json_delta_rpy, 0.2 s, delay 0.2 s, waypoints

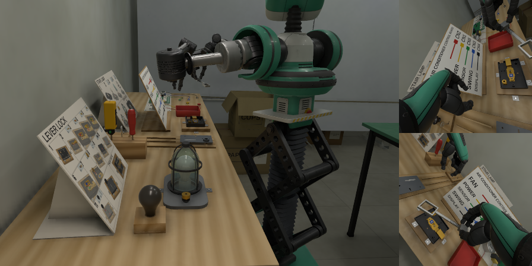R 570 52 265, 6 -3 -100, 20 98 -2, 13, tips 14 34 124, 23 62 125, 6 62 125, -10 43 56, -22 42 51. L 459 258 241, 0 0 -100, -100 0 0, 15, tips 15 -26 125, 15 -68 126, 6 -43 74, -10 -40 66, -21 -39 59. Base. Camera -784 1043 488, 76 -57 -31, -59 -81 4

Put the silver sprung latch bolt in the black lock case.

{"right": {"position": {"x": 22.9, "y": 20.1, "z": -87.3}, "rotation": {"roll": 0.4, "pitch": -1.1, "yaw": -12.6}, "grip": 0.00, "thumb": {"thumb_x": 1.4, "thumb_y": 18.0, "thumb_z": -6.3}, "index": {"index_x": -0.4, "index_y": -8.5, "index_z": -2.5}, "middle": {"middle_x": -0.5, "middle_y": -9.0, "middle_z": -3.8}, "ring": {"ring_x": 0.2, "ring_y": -0.6, "ring_z": 0.1}, "little": {"little_x": 0.6, "little_y": -0.4, "little_z": 0.4}}, "left": {"position": {"x": 0.2, "y": -0.5, "z": -0.4}, "thumb": {"thumb_x": 0.8, "thumb_y": 0.6, "thumb_z": -0.1}, "index": {"index_x": -0.5, "index_y": -0.3, "index_z": -0.1}, "middle": {"middle_x": -0.1, "middle_y": -0.3, "middle_z": 0.3}, "ring": {"ring_x": 0.0, "ring_y": -0.1, "ring_z": -0.2}, "little": {"little_x": 0.2, "little_y": -0.8, "little_z": -0.6}}, "base": {"forward": 0.1, "left": 0.0, "turn_left": 0.0}}
